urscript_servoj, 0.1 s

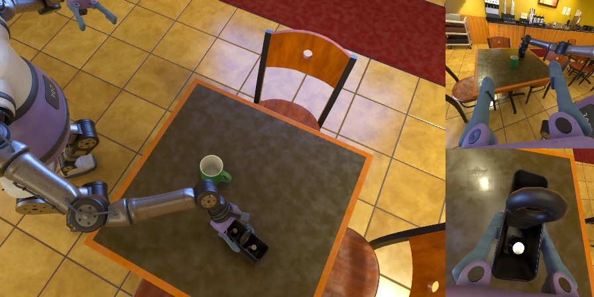R joints 61 49 -50 51 -151 67 60, 647 -659 825, 35 -56 -75, -85 -53 0, 55. L joints 28 43 -13 138 -94 52 14, 395 97 1072, 37 -92 -13, -84 -39 37, 100. Torso joints 150. Camera 511 -865 1957, 14 41 -90, 95 -30 1
servoj([1.0568, 0.8538, -0.8711, 0.8985, -2.6289, 1.1779, 1.0550]) # right
rq_move(115) # right
servoj([0.4958, 0.7566, -0.2335, 2.4095, -1.6406, 0.9048, 0.2456]) # left
rq_move(0) # left
set_torso([0.150])

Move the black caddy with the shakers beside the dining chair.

servoj([1.0838, 0.8673, -0.8660, 0.9237, -2.6214, 1.2158, 1.0388]) # right
rq_move(139) # right
servoj([0.4949, 0.7569, -0.2329, 2.4098, -1.6405, 0.9045, 0.2451]) # left
